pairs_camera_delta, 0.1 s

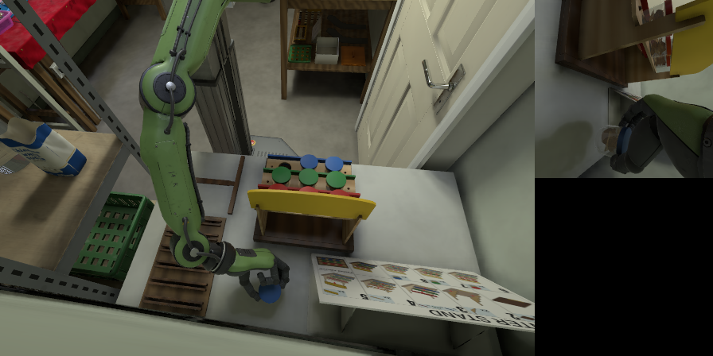R 3 255 599, 34 88 32, 87 -43 25, 45, tips 15 16 124, 24 76 125, 6 77 125, -10 41 58. Base. Camera 741, -6 -52 -85

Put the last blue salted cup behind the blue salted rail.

position x=+10 y=-28 z=-24 rotation rx=+3.2 ry=-5.9 rz=-6.0 grip=-15 thumb thumb_x=+0 thumb_y=+12 thumb_z=-2 index index_x=-1 index_y=-6 index_z=-1 middle middle_x=+0 middle_y=-7 middle_z=-2 ring ring_x=+0 ring_y=+1 ring_z=-1 | base forward=+0 left=+0 turn_left=+0.0
